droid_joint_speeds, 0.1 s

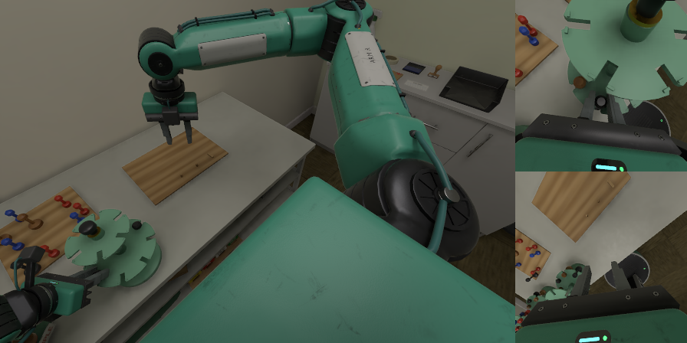R joints 106 50 -100 113 99 -82 96, 545 -207 306, 7 8 -99, -55 -83 -11, 39. L joints 92 51 -122 128 -136 36 -136, 480 127 120, 34 -47 -82, -81 -59 0, 22. Torso joints 694. Base. Camera 108 -54 679, 44 -45 -78, -71 -70 0

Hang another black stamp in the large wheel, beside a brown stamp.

[0.00, 0.00, 0.00, 0.01, 0.00, 0.00, 0.01, 0.65, 0.05, 0.01, -0.04, -0.07, 0.12, -0.11, -0.15, 0.84, 0.000, 0.000, 0.000, 0.00]
